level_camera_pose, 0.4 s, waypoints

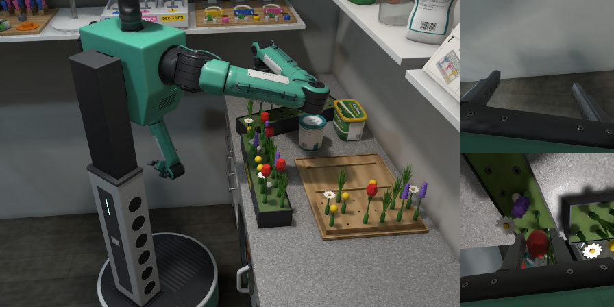R 119 838 1653, 0 100 0, 16 0 -99, 38. L -396 1352 1864, -54 44 72, 75 64 16, 110. Base. Camera 1939, -1 56 83, 100 2 0
R530710663500600500516500401038 L401838716446544572575564516110 B500500500

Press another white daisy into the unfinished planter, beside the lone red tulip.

R530709663500600500516500401045
